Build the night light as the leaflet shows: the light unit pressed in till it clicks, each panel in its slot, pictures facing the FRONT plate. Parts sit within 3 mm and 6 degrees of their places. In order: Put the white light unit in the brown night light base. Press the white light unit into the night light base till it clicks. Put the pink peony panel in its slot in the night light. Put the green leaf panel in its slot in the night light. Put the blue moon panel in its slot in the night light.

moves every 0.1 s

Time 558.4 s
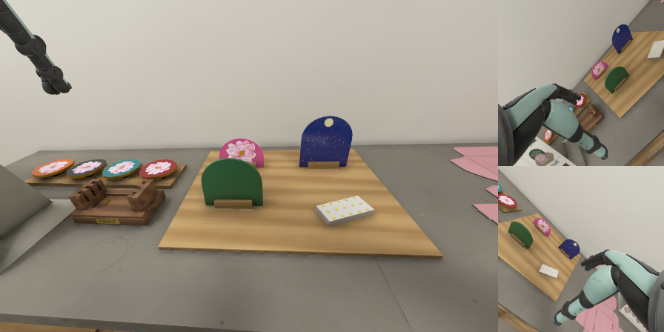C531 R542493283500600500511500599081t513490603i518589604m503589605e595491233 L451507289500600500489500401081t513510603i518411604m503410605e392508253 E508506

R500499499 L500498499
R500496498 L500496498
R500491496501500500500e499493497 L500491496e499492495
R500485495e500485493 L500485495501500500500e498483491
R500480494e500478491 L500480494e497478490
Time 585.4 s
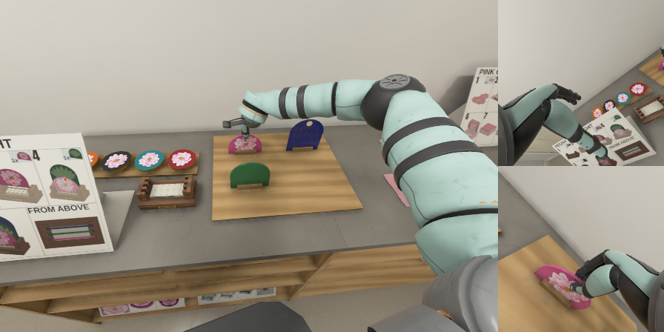C548 R499615387500600500488500599000t513534605i518546605m504546605e562545326 L415513305500600500533500406081t513510603i518411604m503410605e385505229 E482542

R501488499
R499476498
R492464492
R485457484
R475463475500500499500
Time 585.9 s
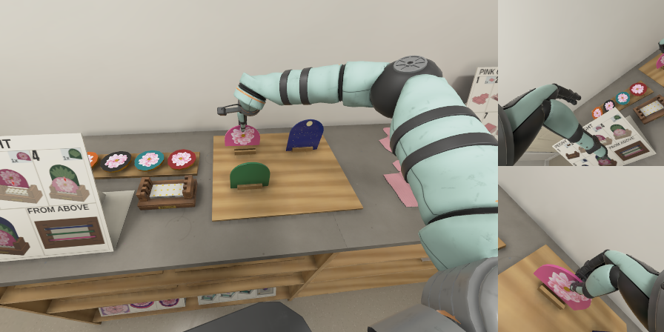C548 R496602384499600500488500599000t513534604i518546605m504546606e562537325 L415513305500600500533500406081t513510603i518411604m503410605e385505229 E482542

R466473467500500498500
R462482464e475490499
R460489463500501499500
R460494462500501499500
R460497461500500499500
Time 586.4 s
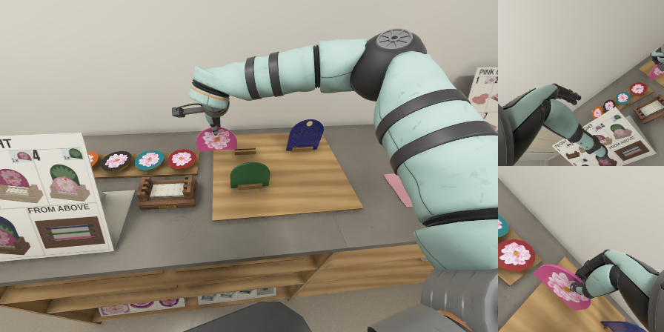C548 R475593365502600501489500599000t513534604i518546605m504546606e548529324 L415513306500600500533500406081t513510603i518411604m503410605e385505229 E482542

R461497462500500499500
R461497462500500499500
R461499462500500499500
R461501462499500499500
R463504464499500499500
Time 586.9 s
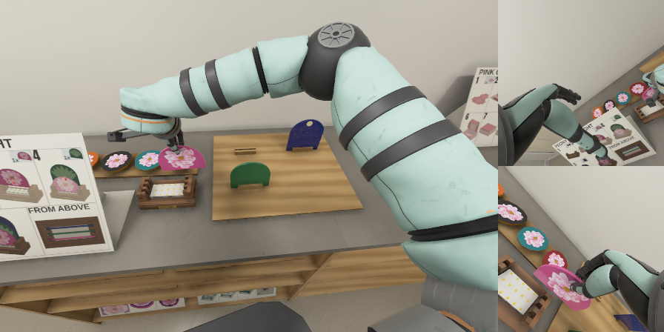C548 R453593344505600500489500599000t513534604i518546605m504546606e526527318 L415513305500600500533500406081t513510603i518411604m503410605e385505229 E482542

R467507468500500499500
R477509477
R488510487
R497506494
R501501498
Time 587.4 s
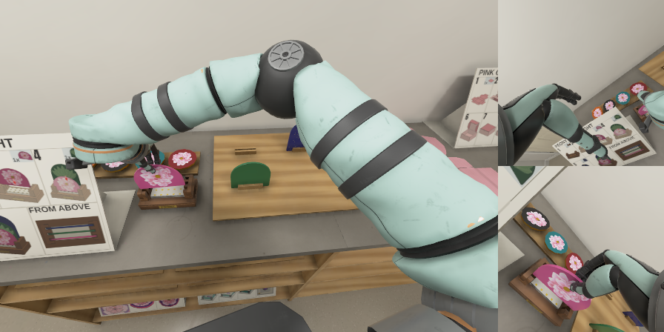C548 R442598333506600501489500599000t513534604i518546605m504546606e514531312 L415513306500600500533500406081t513510603i518411604m503410605e386505230 E482542

hold
hold
hold
R501499500500501499500
R502501500
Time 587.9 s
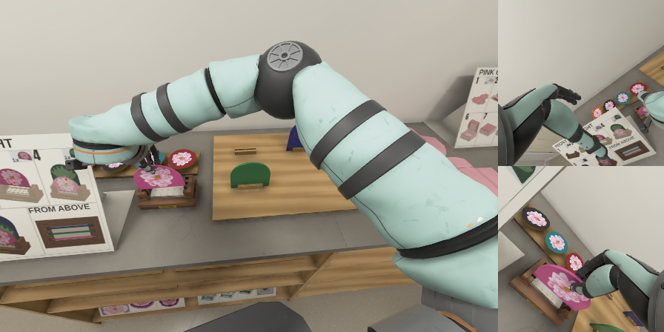C548 R442599333506600500490500599000t513534604i518546605m504546606e514531312 L415513306500600500533500406081t513510603i518411604m503410605e386505230 E482542

R502502500501501499500
R502502501
R502502500
R501503499
R500503499
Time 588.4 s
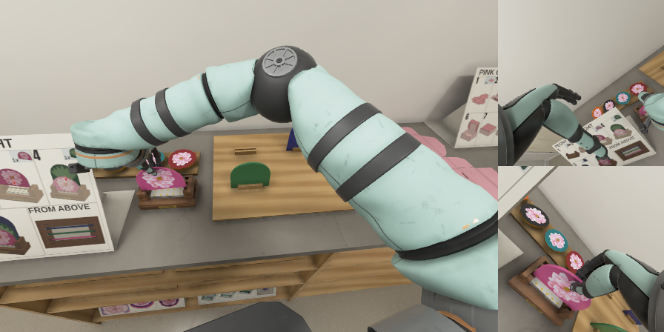C548 R442601333507600501491500600000t513534604i518546605m504546606e513532311 L415513306500600500533500406081t513510603i518411604m503410605e386505230 E482542

R500503499
R501503499500500501500e501507502
R502502499e502508503
R503503499500500502500e502506503
R503504499500500502500
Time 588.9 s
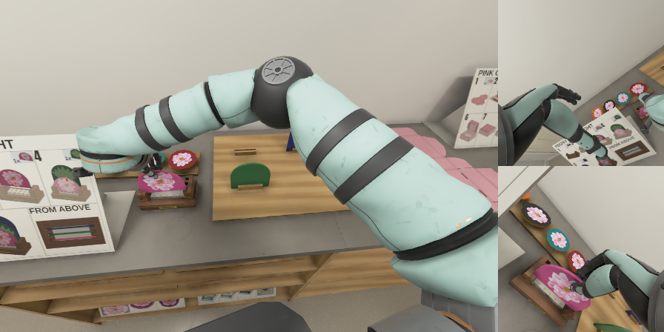C548 R442604334506600501491500600000t513534604i518546605m504546606e513535313 L415514306500600500533500406081t513510603i518411604m503410605e386505230 E482542

R503503500500500502500
R504503500500500502500
R504504499499500502500
R503504499499500502500
R502503500500500502500
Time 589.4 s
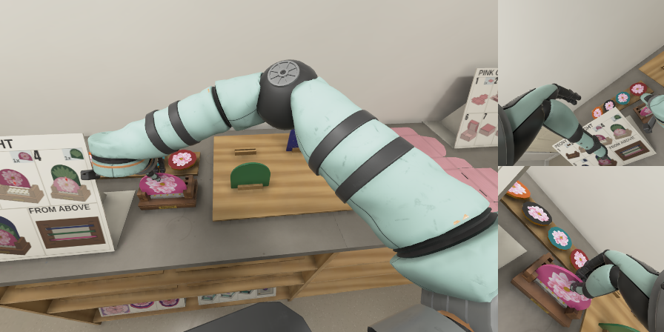C548 R443607334502600500491500600000t513534604i518546605m504546606e515537314 L415514306500600500533500406081t513510603i518411604m503410605e386505230 E482542

R502504500
R502503499
hold
hold
hold
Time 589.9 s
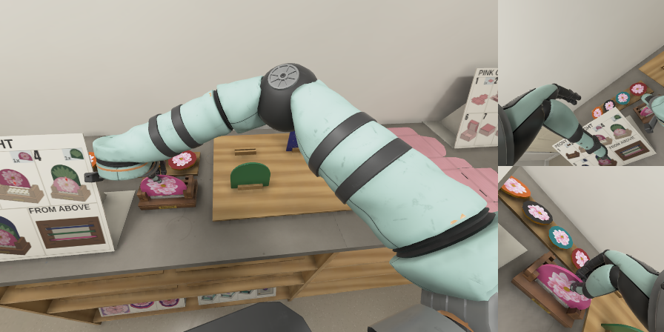C548 R443608334501600500491500600000t513534604i518546605m504546606e515538315 L415514306500600500533500406081t513510603i518411604m503410605e385505230 E482542

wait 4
R502498500t499502499i499495498m500499500
R502495500t501500500i500499500m500499500
R502486499t500499500i500501500m500501500
R502477499500501500500i500502500m500502500
R505468500500506500500t500499500i500503500m500503500
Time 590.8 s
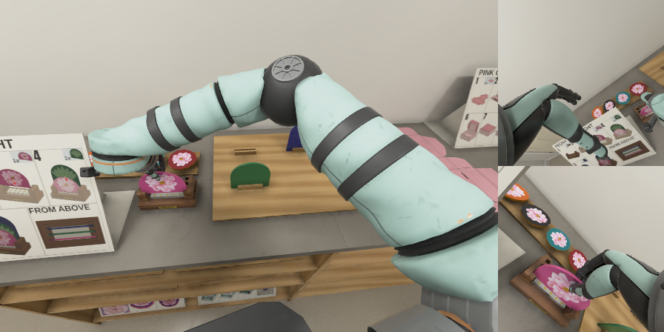C548 R443603334501600500491500600004t513531605i518547605m504548606e516534314 L415514306500600500533500406081t513510603i518411604m503410605e386505230 E482542

R509464501500512500500t500498500i500503500m500503500
R515474502500519500500t500491499i500509500m500508499
R520488503500526500500t500486499i500514500m500512499
R521496504500529500500t500488500m500511500
R521500504500530500500i500506500e494504498
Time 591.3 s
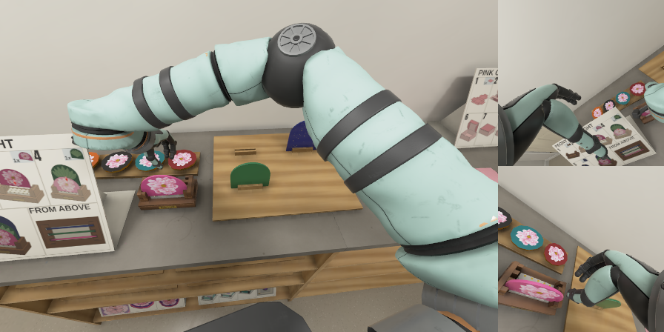C548 R451593336501600500530500595028t513520604i518560605m504560605e516526312 L415514306500600500533500406081t513510603i518411604m503410605e385505230 E482542

R521501504500530500500m499503500
R522502504500530499500
R522502504500530499500
R522501504500529500500
R522502503500529500500
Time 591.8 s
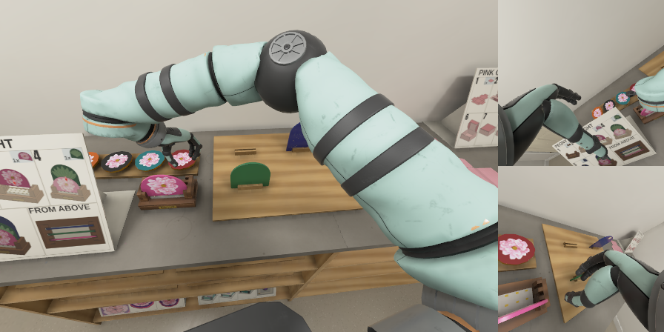C548 R462594338500600499577501564033t513517605i518562605m503562605e515528312 L415514306500600500533500406081t513510603i518411604m503410605e386505230 E482542

R522502503500529499500
R522502504500530499500
R522502504500530500500
R522501504500529500500
R522501504500529500500e507511508
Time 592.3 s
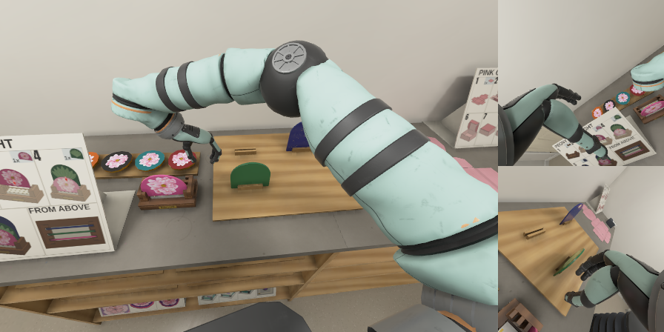C548 R474596341500600499599500512033t513517605i518562605m503563605e517531314 L415514306500600500533500406081t513510603i518411604m503410605e386505230 E482542

R521502503500529500500e509513509
R522502503500529500500
R522502503500529500500
R522502504500529500500
R522501503500529500500
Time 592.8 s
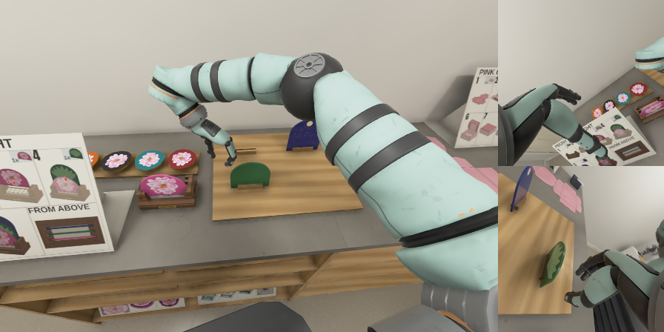C548 R485597343499600500590501456033t513517605i518562605m503563605e526536320 L415513305500600500533500406081t513510603i518411604m503410605e385505229 E482542

R522501503499529500500
R522502503499529500500
R522502504500529500500
R522502504500529500500
R521502503500529500500e530519507
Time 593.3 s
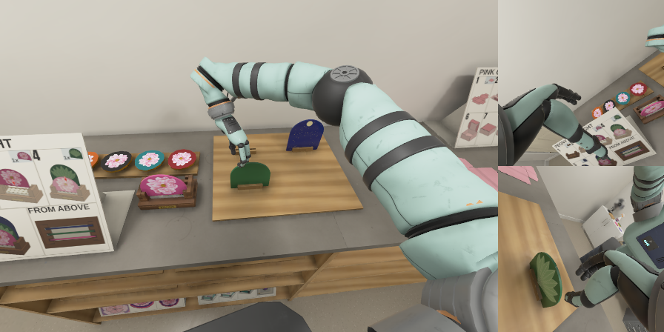C548 R496599346499600500552501415033t513517605i518562605m503563605e541543325 L415513305500600500533500406081t513510603i518411604m503410605e385505229 E482542

R519501502500526500500e529519505
R517501502500522500500
R514501501500519500500
R511500501500515500500
R507499500499508500500
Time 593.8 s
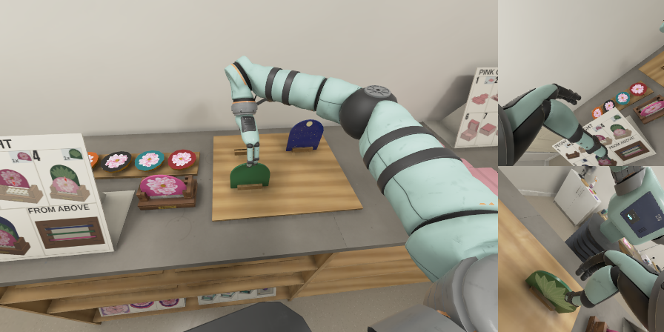C548 R504600348500600501514501401033t513517605i518562605m503563605e555551327 L415513306500600500533500406081t513510603i518411604m503410605e385505229 E482542

R502499499499503500500
hold
hold
hold
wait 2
R501498498
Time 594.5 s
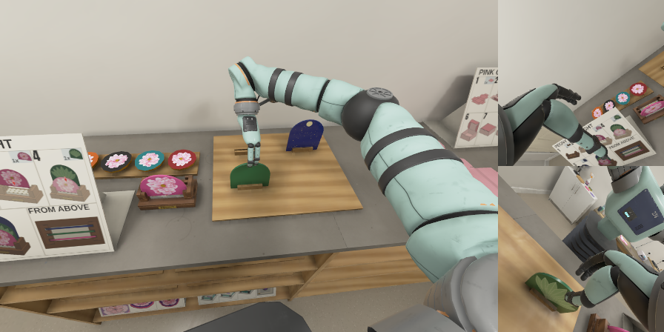C548 R504600348500600500511500401033t513517605i518562605m503563605e556551327 L415513306500600500533500406081t513510603i518411604m503410605e385505229 E482542

hold
hold
hold
R501504499t500506500i500496501m500495500
R501510498
